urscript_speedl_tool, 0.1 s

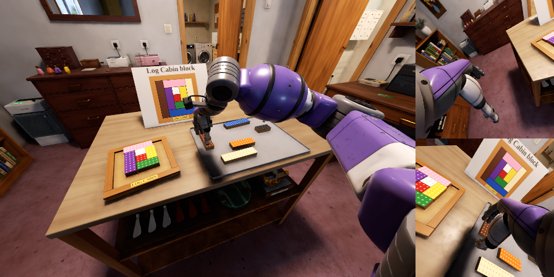R -16 282 384, 3 100 -6, -38 7 92, 53, tips 15 13 124, 24 81 125, 7 81 125, -10 40 66. L -481 130 -20, 0 100 0, 58 0 -81, 96, tips 15 12 123, 21 -106 124, 4 -106 125, -12 -107 122. Base. Head -35 37. Camera 376, 0 61 79, 100 0 0

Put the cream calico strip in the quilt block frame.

speedl(in_tool([-0.245, -0.124, 0.037, -0.14, -0.03, 0.06]), a=5) # right
rq_move(113) # right
set_thumb([0.000, 0.000, 0.000]) # right
set_index([0.000, 0.000, 0.000]) # right
set_middle([0.000, 0.000, 0.000]) # right
set_ring([0.000, 0.000, 0.000]) # right
speedl(in_tool([0.000, 0.000, 0.000, 0.00, 0.00, 0.00]), a=5) # left
rq_move(0) # left
set_thumb([0.000, 0.000, 0.000]) # left
set_index([0.000, 0.000, 0.000]) # left
set_middle([0.000, 0.000, 0.000]) # left
set_ring([0.000, 0.000, 0.000]) # left
set_base([0.000, 0.000, 0.00])
set_head([0.00, 0.00])
